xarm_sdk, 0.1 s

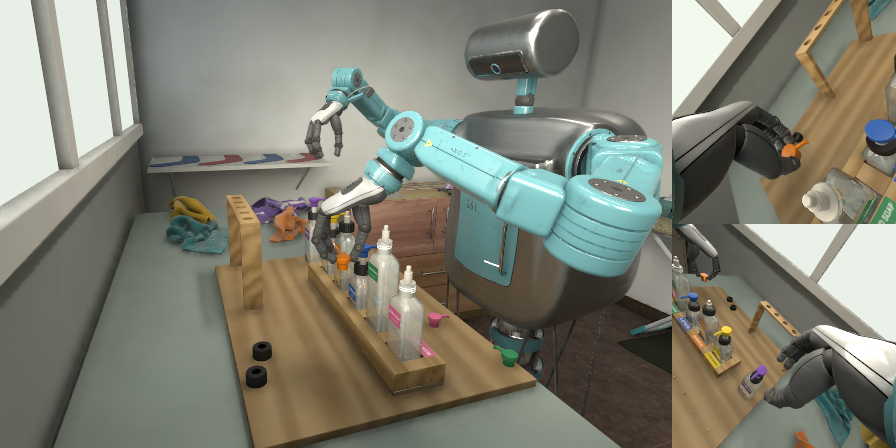R 391 -342 313, -6 19 -98, 95 32 0, 44, tips 15 17 124, 24 77 125, 6 76 126. L 512 110 196, 0 0 -100, -94 34 0, 18, tips 15 -28 124, 24 -61 125, 7 -63 125. Base. Camera 749 745 447, -32 -90 -28, -94 33 2
right.set_servo_cartesian([390.7, -342.0, 312.5, -180.0, -11.7, 108.5])
right.set_gripper_position(391)
right.move_thumb(15.0, 17.3, 124.5)
right.move_index(23.6, 76.8, 125.5)
right.move_middle(5.9, 76.1, 125.7)
left.set_servo_cartesian([511.9, 109.7, 195.7, -179.9, 0.3, -109.6])
left.set_gripper_position(162)
left.move_thumb(15.4, -28.5, 124.3)
left.move_index(24.3, -60.6, 125.1)
left.move_middle(6.8, -63.0, 124.7)
base.move(0.0, 0.0, 0.0)

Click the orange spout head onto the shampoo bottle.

right.set_servo_cartesian([390.7, -342.0, 312.5, -180.0, -11.7, 108.3])
right.set_gripper_position(390)
right.move_thumb(14.6, 17.6, 124.2)
right.move_middle(5.9, 75.7, 125.7)
left.set_servo_cartesian([501.8, 85.7, 206.7, -179.9, 0.3, -119.1])
left.set_gripper_position(34)
left.move_thumb(17.0, -41.2, 121.2)
left.move_index(23.0, -54.5, 122.4)
left.move_middle(6.5, -57.9, 122.7)
